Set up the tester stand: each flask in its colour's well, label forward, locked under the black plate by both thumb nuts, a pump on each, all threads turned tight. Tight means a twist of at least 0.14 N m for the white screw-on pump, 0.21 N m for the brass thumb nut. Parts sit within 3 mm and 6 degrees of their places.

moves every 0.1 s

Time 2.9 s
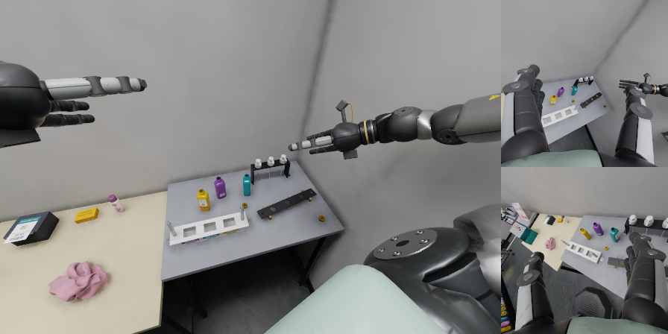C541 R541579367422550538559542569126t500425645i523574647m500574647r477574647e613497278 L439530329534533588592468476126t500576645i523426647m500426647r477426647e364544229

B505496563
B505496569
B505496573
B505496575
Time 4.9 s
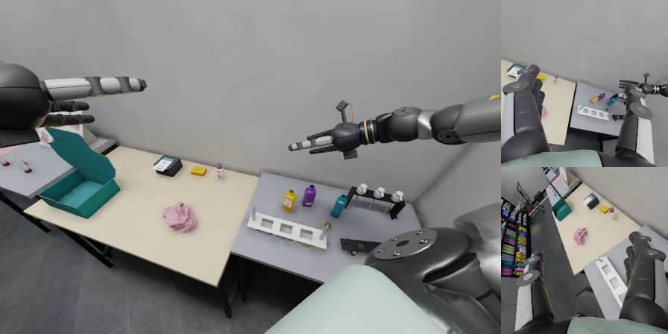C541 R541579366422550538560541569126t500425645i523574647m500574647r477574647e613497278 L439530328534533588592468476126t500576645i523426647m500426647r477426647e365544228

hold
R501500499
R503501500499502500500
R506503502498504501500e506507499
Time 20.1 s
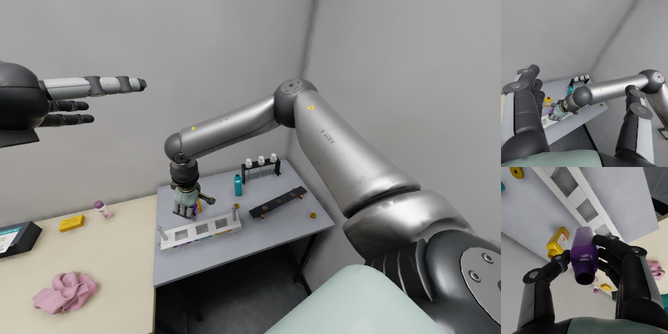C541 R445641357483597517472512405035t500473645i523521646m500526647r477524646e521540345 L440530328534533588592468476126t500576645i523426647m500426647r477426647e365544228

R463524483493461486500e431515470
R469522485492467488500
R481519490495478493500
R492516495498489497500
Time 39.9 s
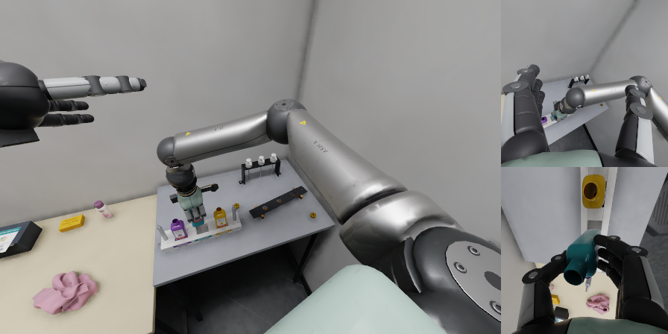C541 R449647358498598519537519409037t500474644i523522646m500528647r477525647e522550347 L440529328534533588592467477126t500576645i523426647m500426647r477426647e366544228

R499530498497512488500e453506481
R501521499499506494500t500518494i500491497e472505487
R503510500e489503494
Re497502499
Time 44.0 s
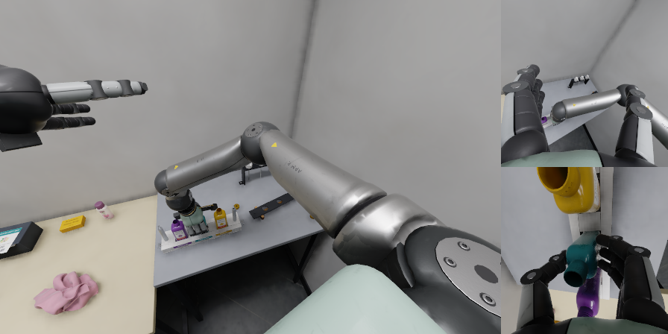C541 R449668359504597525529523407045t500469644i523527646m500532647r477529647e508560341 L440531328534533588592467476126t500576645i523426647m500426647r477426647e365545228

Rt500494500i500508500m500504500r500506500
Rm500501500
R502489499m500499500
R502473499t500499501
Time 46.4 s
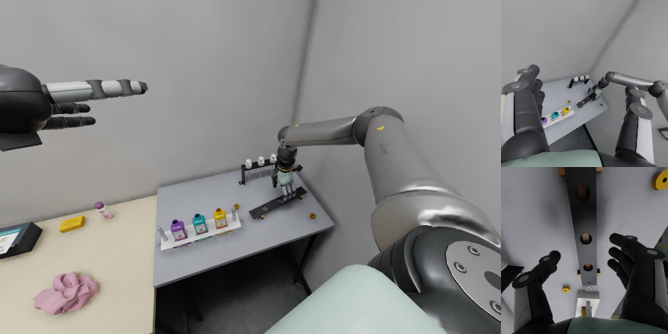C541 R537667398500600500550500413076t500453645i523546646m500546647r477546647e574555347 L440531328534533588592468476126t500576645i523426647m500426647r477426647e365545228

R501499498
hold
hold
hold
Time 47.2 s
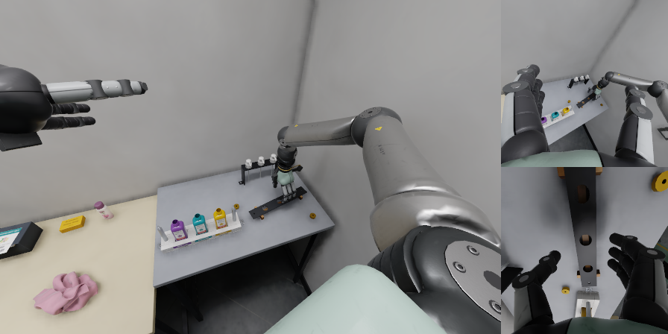C541 R537667398500600500550500413076t500453645i523546646m500546647r477546647e574555347 L440531328534533588592468476126t500576645i523426647m500426647r477426647e365545228

R499499498
hold
hold
R500509497t500503500i500496500m500497500r500497500
R500520496t500505500i500495500m500496500r500495500
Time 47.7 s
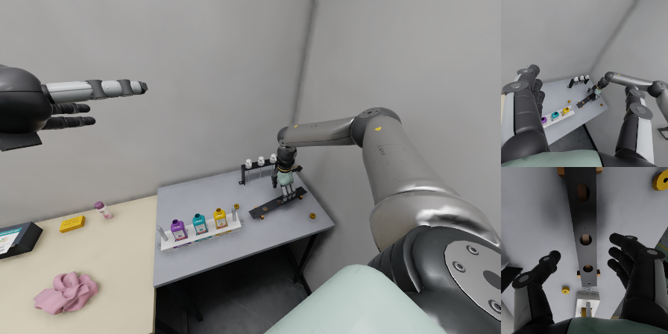C541 R536667398500600500550500413076t500453645i523545646m500546647r477546647e574556347 L440531328534533588592468476126t500576645i523426647m500426647r477426647e365545228

R499527496i500495500m500496500
R499526497t500505500i500494500m500494500r500494500
R500522497t500507500i500492500m500492500r500492500
R500516498t500510500i500490500m500490500r500490500
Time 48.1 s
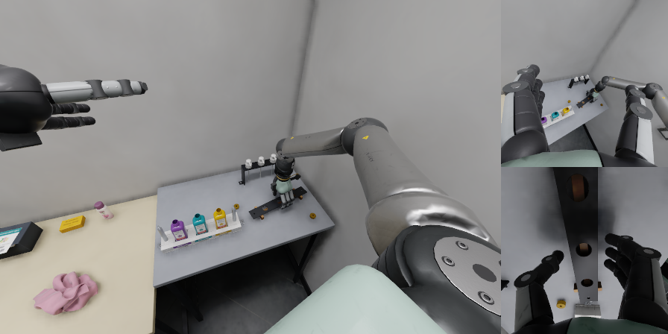C541 R536680397500600500550500413063t500458645i523538646m500539647r477538647e570562348 L440531328534533588592468476126t500576645i523426647m500426647r477426647e365545228

R500508498t500512500i500489500m500489500r500489500
Rt500510500i500495500m500495500r500495500
Rt500505500i500495500m500494500r500495500
Rt500505499i500498500m500497500
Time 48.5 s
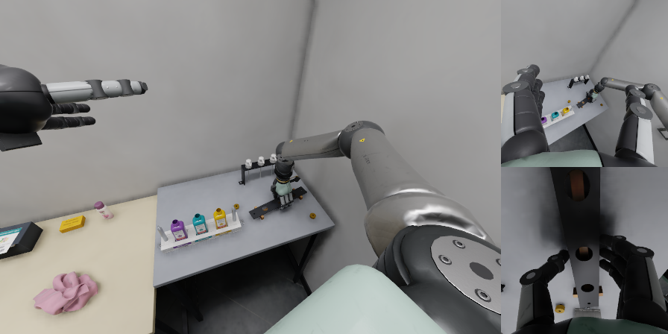C541 R536682397500600500550500413046t500467645i523530647m500531647r477531647e569564348 L440531328534533588592468476126t500576645i523426647m500426647r477426647e365545228

Rt500515496i500492498m500492498r500491498
Rt500524492i500487497m500488497r500487497
R500496499
R499482499i500487497r500487497
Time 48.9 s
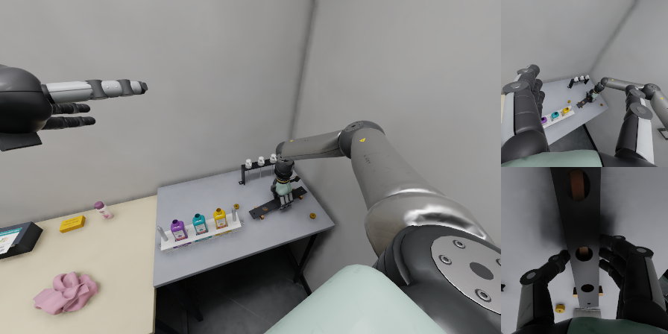C541 R536682397500600500550500413043t500469645i523529646m500529647r477529647e570563348 L440531328534533588592468476126t500576645i523426647m500426647r477426647e365545228

R497466498t500521494
R492451495500501500500t500520494i500488497r500488497
R486443492500502500500t500519494
R478441489500503500500t500519495i500488498m500490498
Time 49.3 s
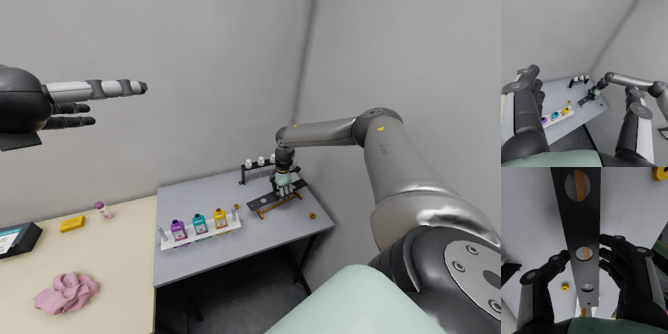C541 R533663396500600501548501412043t500469645i523529646m500529647r477529647e575553347 L440531328534533588592468476126t500576645i523426647m500426647r477426647e365545228

R472448486499503499500
R460458482499503499500
R451470478499503500500
R446481475500503500500e469490507
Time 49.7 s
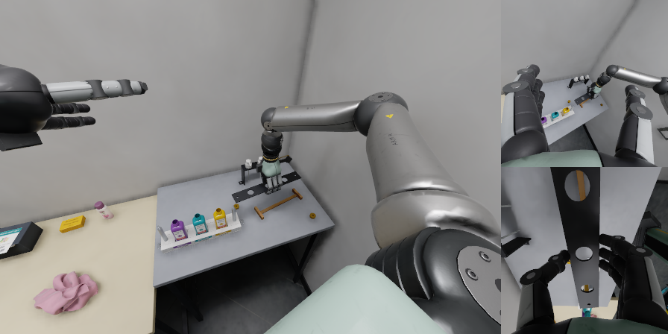C541 R517645389500600500544500410043t500469645i523529647m500529647r477529647e571546348 L440531328534533588592468476126t500576645i523426647m500426647r477426647e365545228

R444490473500503500500t500518495i500489498r500489498e462492507
R444495473500503500500m500491498e457499507
R443498473499503500500r500490498e456504506
R444500473499503500500e452503503
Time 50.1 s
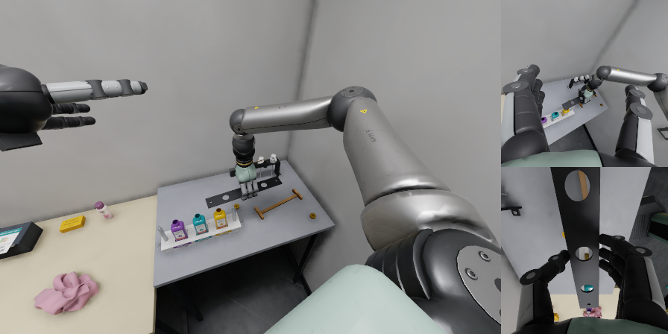C541 R492643378500600500540500408043t500469645i523529647m500529647r477529647e555545350 L440531328534533588592468476126t500576645i523426647m500426647r477426647e365545228

R445501473500503500500e451500500
R445501474500503500500e447496496
R445502474500503501500e446500493
R447504474500503501500
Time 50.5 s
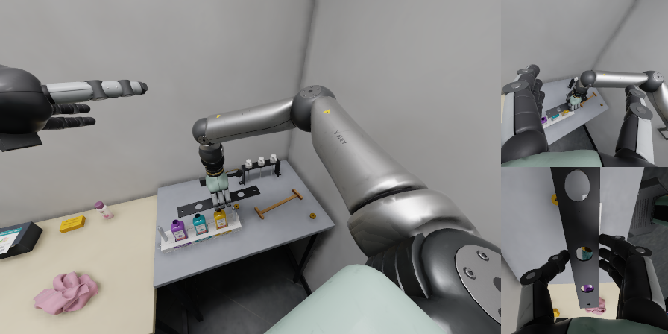C541 R468644367501600500536499407043t500469645i523529647m500529647r477529647e533544349 L440531328534533588592468476126t500576645i523426647m500426647r477426647e365545228

R449506475
R461509481500502500500t500517496i500490497
R474512487
R487514493
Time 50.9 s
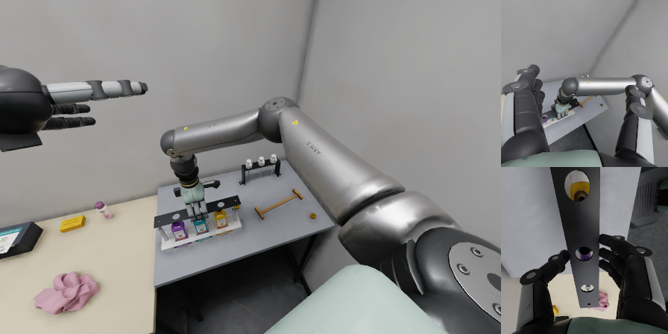C541 R450648359501600499533499405043t500469645i523529647m500529647r477529647e516549345 L440531328534533588592467476126t500576645i523426647m500426647r477426647e366545228

R498513498
R502508500
hold
hold
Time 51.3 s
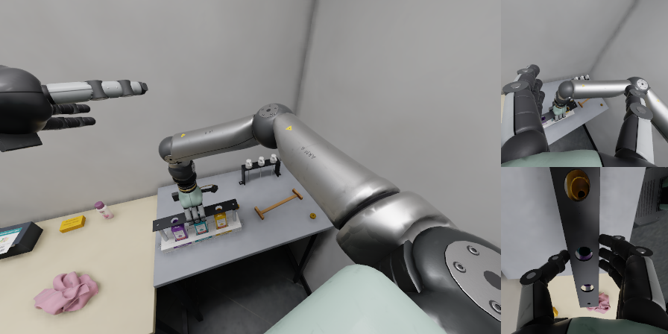C541 R449652358501600499533499405043t500469645i523529646m500529647r477529647e515551344 L440531328534533588592468476126t500576645i523426647m500426647r477426647e365545228

hold
hold
hold
R502499499
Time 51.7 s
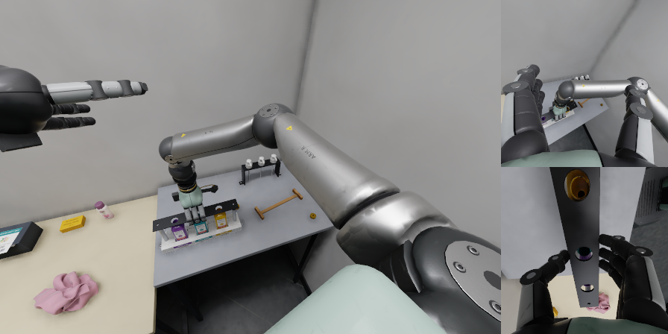C541 R449652358501600499533499406043t500469645i523529646m500529647r477529647e515551344 L440531328534533588592467476126t500576645i523426647m500426647r477426647e365545228

R503499499
hold
hold
hold
R501501499501501500500
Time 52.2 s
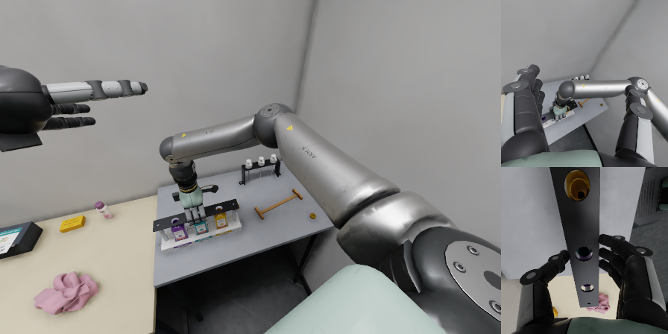C541 R449652358500600500533500405043t500469645i523529646m500529647r477529647e515551344 L440531328534533588592467476126t500576645i523426647m500426647r477426647e365545228

R501503499501502500500
R501505498
R501505499
hold
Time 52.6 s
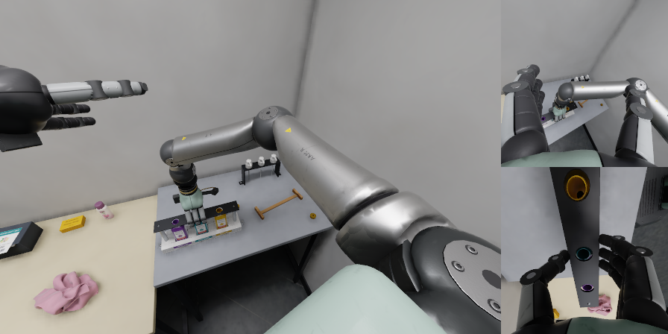C541 R449655358501600500531500405043t500469645i523529646m500529647r477529647e515553344 L440531328534533588592467476126t500576645i523426647m500426647r477426647e365545228

hold
hold
R501503499
R501507499t500514497i500492499m500493499r500492499
R501509499t500505499i500497499m500498499r500497499
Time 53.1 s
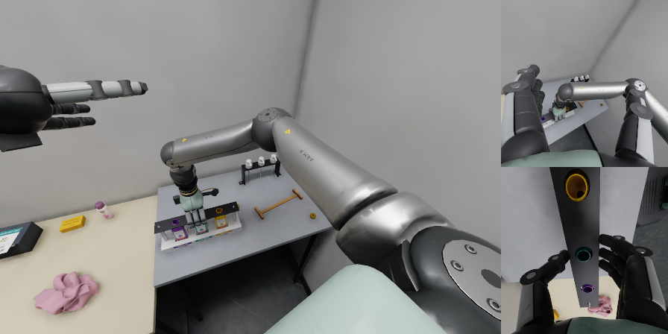C541 R449656358501600500531500405043t500468645i523529646m500529647r477529647e514554344 L440531328534533588592468476126t500576645i523426647m500426647r477426647e365545228

R501508499t500499500i500501500m500501500r500501500
hold
Rt500499500i500501500m500501500r500501500
Ri500501500m500501500r500501500
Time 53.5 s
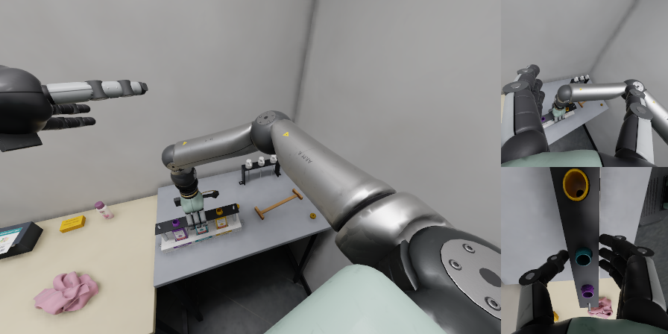C541 R449659358501600500531500405047t500466645i523531647m500531647r477531647e514555344 L440531328534533588592468476126t500576645i523426647m500426647r477426647e365545228

Rt500497500i500503500m500503500r500503500
Rt500493500i500507500m500507500r500507500
Rt500492500i500508500m500508500r500508500
Rt500495500r500506500
hold
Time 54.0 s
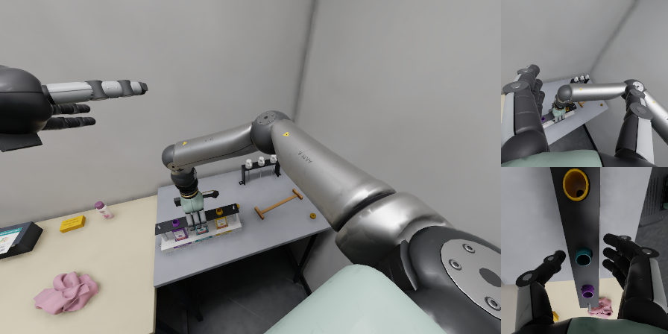C541 R449659358501600500531500405060t500460645i523538647m500538647r477538647e514555344 L440531328534533588592467476126t500576645i523426647m500426647r477426647e365545228

hold
R501488500
R501475500501500501500
R502465499505496505500
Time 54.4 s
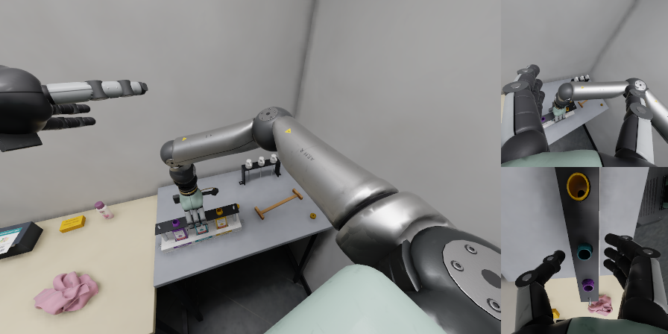C541 R449654358500600501531501405062t500460645i523539646m500539647r477539647e515552344 L440531328534533588592467476126t500576645i523426647m500426647r477426647e365545228

R504462498511492510500e532473510
R504466498514490513500
R504471498515490514500
R502479499512492511500
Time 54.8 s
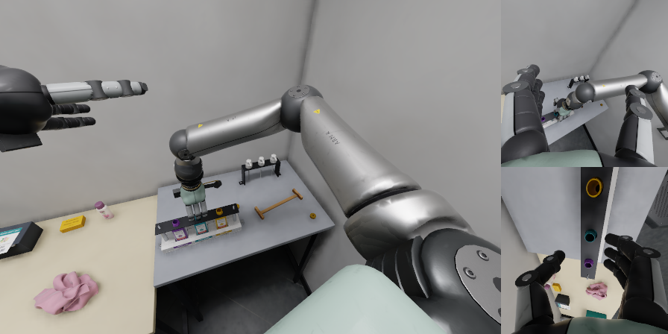C541 R449639358481596519541525412062t500460645i523539646m500539647r477539647e531542349 L440531328534533588592468476126t500576645i523426647m500426647r477426647e365545228

R501487499508494507500
R500494499504497504500
hold
R501499499
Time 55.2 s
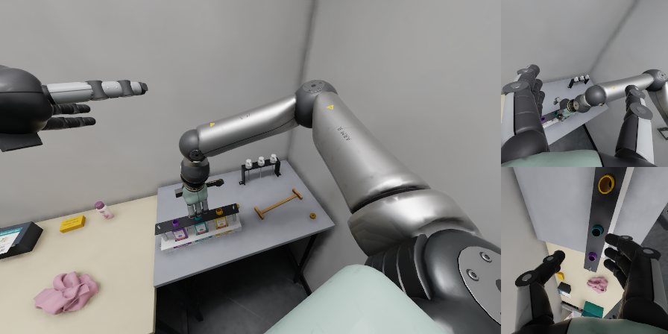C541 R449636358473593525544535417062t500460645i523539646m500539647r477539647e536541349 L440531328534533588592467476126t500576645i523426647m500426647r477426647e365545228

hold
hold
B504499495
B513497485
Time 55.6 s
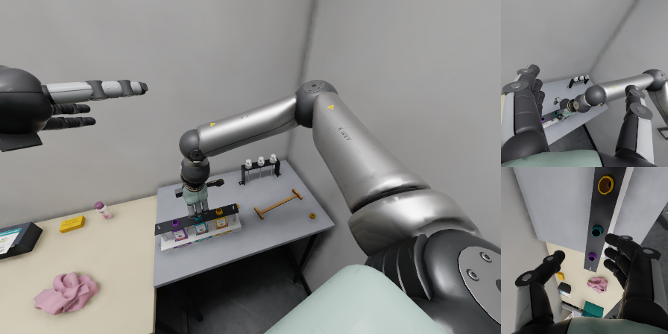C541 R449635358474593525544535417062t500460645i523539646m500539647r477539647e536541350 L440531328534533588592468476126t500576645i523426647m500426647r477426647e365545229

B523494473
R501502504500500500500 B532492462
R501502505 B539489454
B544488448
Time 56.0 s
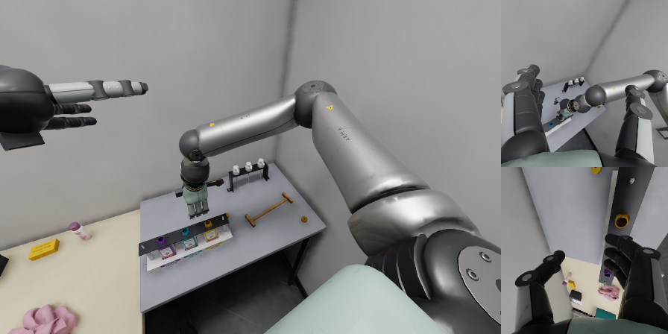C541 R449635359474593525544535417062t500460645i523539646m500539647r477539647e537541353 L439531329534533588592467476126t500576645i523426647m500426647r477426647e365545235

B546487446
R503498498 B544487447
B541488450
B535490457
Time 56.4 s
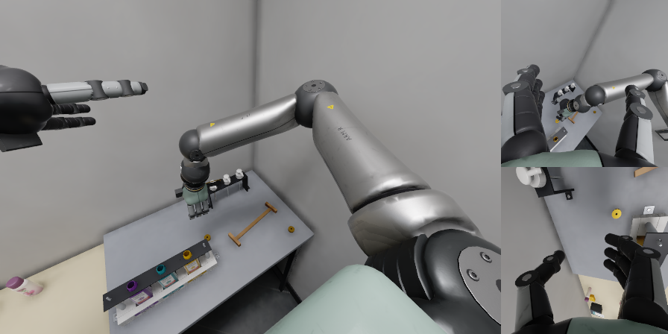C541 R449636358474593525544534417062t500460645i523539646m500539647r477539647e538541350 L440531328535533588592467476126t500576645i523426647m500426647r477426647e365545232

B528493467
B520495477
B509498489
hold
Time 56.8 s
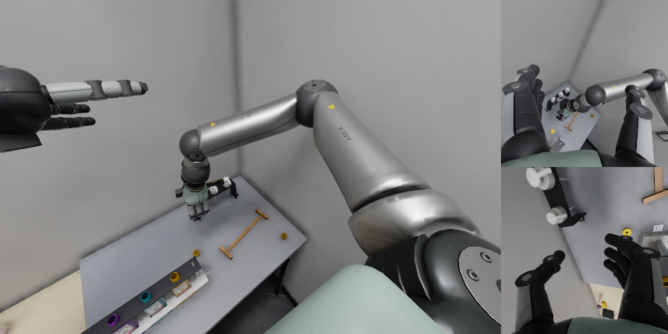C541 R449636357473593525544534417062t500460645i523539646m500539647r477539647e536541347 L440531327534534588592467477126t500576645i523426647m500426647r477426647e365544226

hold
hold
hold
hold
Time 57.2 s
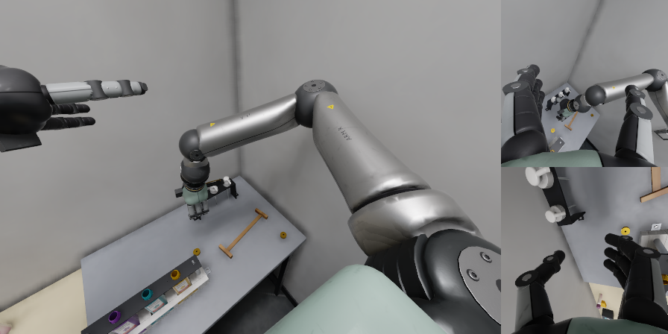C541 R449635358473593525544535417062t500460645i523539646m500539647r477539647e536541350 L440531328534533588592468476126t500576645i523426647m500426647r477426647e365545229

hold
hold
hold
hold
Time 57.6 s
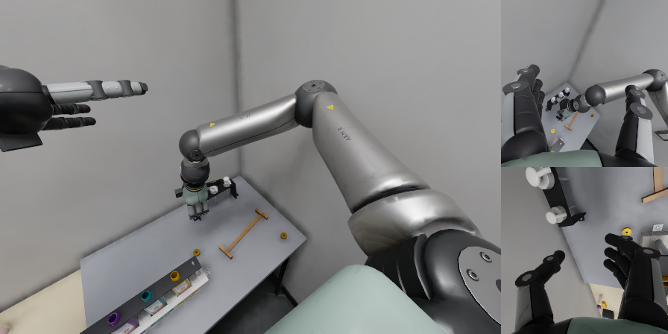C541 R449636358474593525544535417062t500460645i523539646m500539647r477539647e536541349 L440531328534533588592467476126t500576645i523426647m500426647r477426647e365545228

R505499515500505501500 L502509494492497493500t500499500i500501500m500501500r500501500
R508500534499509501500 L502521491482493486500t500495500i500505500m500505500r500505500
R511501547499512502500 L504532489474489481500t500492500i500508500m500508500r500508500e501487501
R512500549499513502500 L504540488470485477500t500490500i500510500m500510500r500510500e501481495
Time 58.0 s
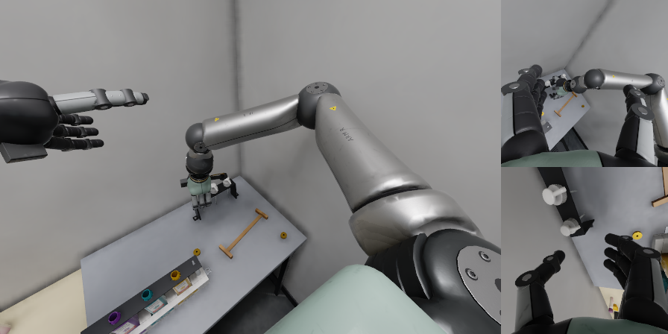C541 R451636368475593527536534413062t500460645i523539646m500539647r477539647e539542350 L440537325534543583587452490125t500573645i523429647m500429647r477429647e366542229

R510499539500511502500 L504544487469480476500t500490500i500510500m500510500r500510500e502477494
R506499525500508502500 L503546487470477477500t500491500i500510500m500510500r500510500e505478499
R503499512 L503550489471473478500t500493500i500511500m500511500r500511500e506483506
L503552492472470479500t500494500i500511500m500511500r500511500e507488513
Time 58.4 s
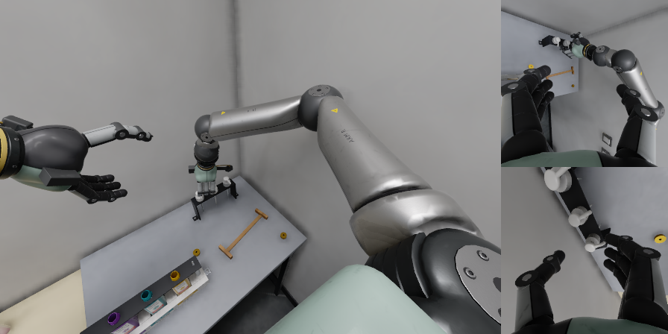C541 R454636383476593529522534409062t500460645i523539646m500539647r477539647e540544350 L441561319529569566555431548099t500561646i523444647m500444647r477444647e367533228

R501499500 L503554496473468479500t500494500i500511500m500511500r500511500e508492517
R501499500 L503556499474465480500t500493500i500511500m500511500r500511500e509497522
L504557500476462482500t500492499i500511500m500511500r500511500e511499527
L504557502478461484500t500491499i500512500m500512500r500512500e513502530
